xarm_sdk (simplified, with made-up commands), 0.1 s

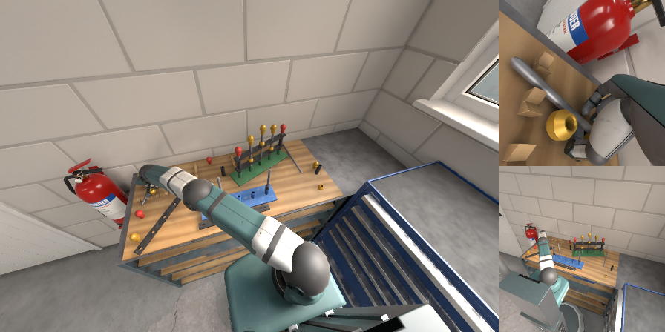R 659 526 9, 25 -13 -96, 47 88 0, 12, tips 17 28 106, 18 66 107, 6 43 75. Base. Head -16 49. Camera 15 152 770, 64 -18 -75, -27 -96 0
arm.set_servo_cartesian([659.1, 526.1, 9.3, -179.8, 16.4, 152.0])
arm.set_gripper_position(104)
arm.move_thumb(17.2, 27.9, 106.1)
arm.move_index(17.7, 65.8, 107.2)
arm.move_middle(6.2, 43.4, 74.7)
base.move(0.0, 0.0, 0.0)
head.move(-15.6, 48.6)

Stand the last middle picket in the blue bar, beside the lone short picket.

arm.set_servo_cartesian([659.2, 525.9, 8.7, -179.8, 16.4, 152.0])
arm.set_gripper_position(49)
arm.move_thumb(17.2, 32.9, 106.1)
arm.move_index(17.7, 61.7, 107.2)
arm.move_middle(5.8, 43.2, 74.1)
base.move(0.1, 0.0, 0.0)
head.move(-15.4, 48.6)
